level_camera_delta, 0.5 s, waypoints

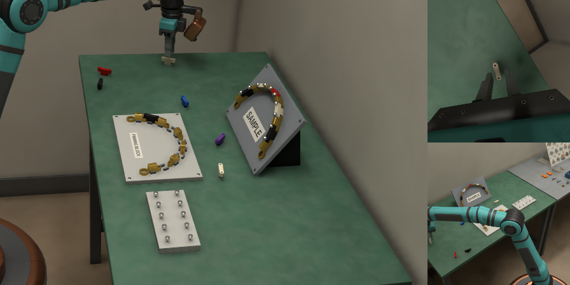R -53 981 2060, 0 100 0, 22 0 98, 26. Camera 1027, 5 54 84, 100 -9 0

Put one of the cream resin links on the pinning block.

R499524497500499500500
